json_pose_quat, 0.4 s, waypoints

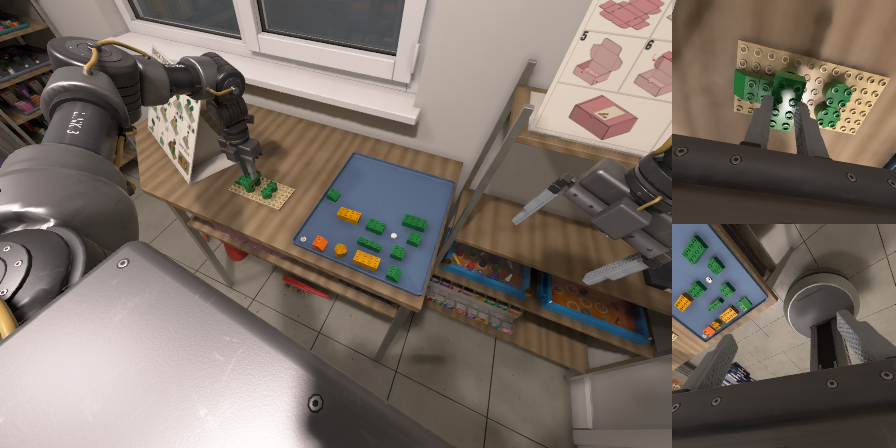R 468 -131 286, -5 21 -98, -32 -93 -18, 110. L 520 586 62, 0 0 -100, 8 -100 0, 24. Camera 115 38 619, 53 31 -79, 51 -86 0
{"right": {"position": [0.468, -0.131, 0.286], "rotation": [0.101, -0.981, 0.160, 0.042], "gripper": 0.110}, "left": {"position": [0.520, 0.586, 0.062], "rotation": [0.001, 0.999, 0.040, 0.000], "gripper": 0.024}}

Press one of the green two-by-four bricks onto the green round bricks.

{"left": {"position": [0.520, 0.586, 0.048], "rotation": [0.001, 0.999, 0.039, -0.001], "gripper": 0.000}}
